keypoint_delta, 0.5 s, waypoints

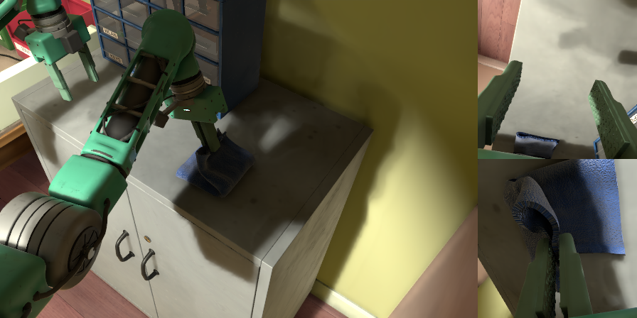R -23 618 583, 31 93 -19, -79 37 49, 7. L -313 579 721, 17 98 -10, 48 0 87, 68. Base. Camera 1573, 3 74 67, 100 -5 0

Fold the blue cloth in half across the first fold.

R451545531542466478553472470 L500500500 B500500500
